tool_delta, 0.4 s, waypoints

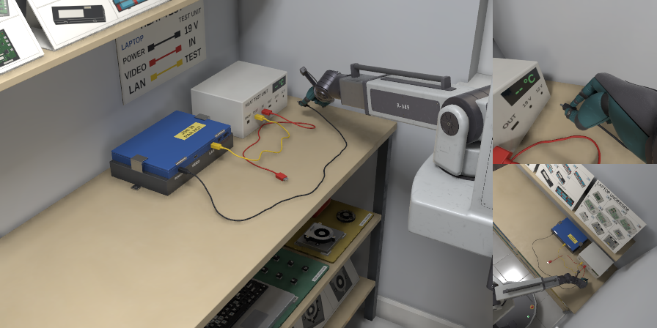R 172 1011 2105, -55 75 37, 56 0 83, 0, tips 19 39 121, 16 59 122, 7 32 70, -8 29 64, -17 31 56. Base. Camera 1074, -1 51 86, 100 2 0

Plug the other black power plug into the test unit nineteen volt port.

R530486531501501498500t501534479i508465481m500500500r500500499l500499501 B500500500
